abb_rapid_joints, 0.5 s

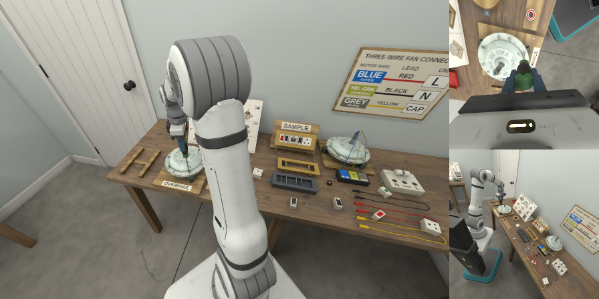R joints 8 16 106 0 57 113, 540 -70 224, 1 0 -100, -85 53 -1, 31. Torso joints 466. Base. Head -35 43. Camera -8 102 706, 60 -42 -68, -57 -82 0
MoveAbsJ [8.3,16.5,105.5,0.2,57.5,113.4], vmax, fine, tool0;
g_MoveTo 30.9;
Set_torso [466.4];
Set_base [0.0,0.0,0.0];
Set_head [-34.8,42.6];

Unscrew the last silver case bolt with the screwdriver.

MoveAbsJ [8.6,16.6,106.0,0.3,56.8,114.4], vmax, fine, tool0;
g_MoveTo 21.7;
Set_base [0.3,0.0,0.0];
